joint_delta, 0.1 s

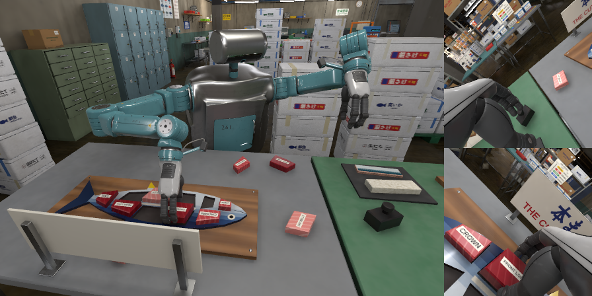R joints 106 63 -86 115 56 -83 75, 580 -324 50, 0 0 -100, 92 -39 0, 53, tips 15 9 125, 21 77 126, 4 76 126. L joints 127 48 -76 100 88 -85 34, 575 202 242, 1 0 -100, -94 34 -1, 45, tips 15 -16 124, 21 -77 126, 4 -77 126. Torso joints 151. Base. Camera 1062 -334 492, -84 25 -48, 30 95 -2

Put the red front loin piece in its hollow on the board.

R492500497500492507504485t500509500i500496500m500496499 Lt500500500i500500500m500500500 B500500500
